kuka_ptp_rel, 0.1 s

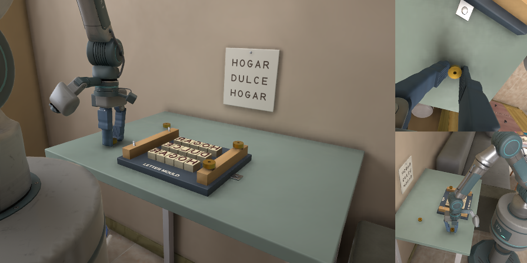R joints 20 35 119 2 30 -73, 456 -147 15, -6 4 -100, -78 62 7, 26. Torso joints 151. Base. Camera -348 -220 311, 92 -22 -32, -22 -97 2

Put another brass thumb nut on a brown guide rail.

PTP_REL {A1 1.33, A2 -2.07, A3 -0.32, A4 -1.78, A5 2.11, A6 -7.77}
GRIP(13.7)
